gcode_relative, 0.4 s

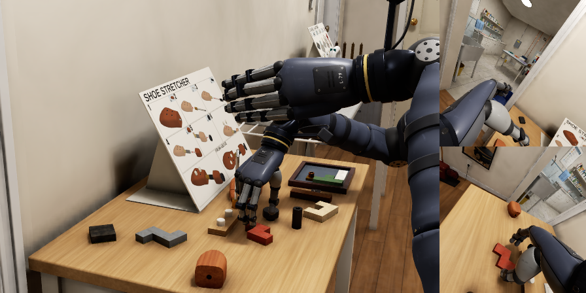R 459 -283 52, 0 0 -100, 69 72 0, 61, tips 15 9 124, 24 84 126, 6 85 126, -10 40 66, -21 39 59. L 497 -3 371, 42 -83 -36, -90 -43 -7, 96, tips 15 12 123, 21 -106 124, 4 -106 125, -13 -107 122, -28 -104 102. Base. Camera 600 750 518, -5 -95 -30, -100 5 2

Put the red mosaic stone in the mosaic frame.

T1 G91 G1 X1.6 Y-0.2 Z-14.9 A0.4 B0.3 C-0.5 S60.8
